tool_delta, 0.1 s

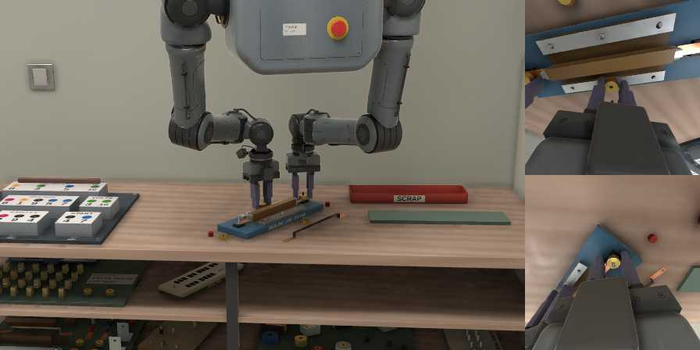R 114 666 2192, 0 100 0, 99 0 14, 32. L -8 667 2110, 1 100 -1, -88 0 -48, 27. Base. Camera 713, 0 27 96, 100 1 0

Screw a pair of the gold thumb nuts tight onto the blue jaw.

R499500501500500446500 L501500500500500447509 B500500500
